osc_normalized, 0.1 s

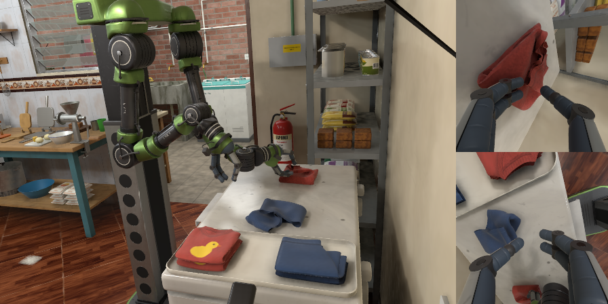R 404 -267 152, 14 -2 -99, -95 26 -14, 25, tips 0 -22 145, 12 20 147, -12 20 146. L 559 72 65, 52 57 -63, 43 46 78, 26, tips 0 22 145, 12 -21 146, -12 -21 147. Base. Camera 790 -1316 598, -32 90 -30, 95 31 -9

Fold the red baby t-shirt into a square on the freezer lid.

[0.000, 0.000, 0.000, 0.000, 0.000, 0.000, 0.62, 0.000, 0.000, 0.000, 0.000, 0.000, 0.000, 0.000, 0.000, 0.000, -0.001, 0.001, -0.004, 0.000, 0.000, 0.000, 0.59, 0.000, 0.000, 0.000, 0.000, 0.000, 0.000, 0.000, 0.000, 0.000, 0.000, 0.000, 0.000]
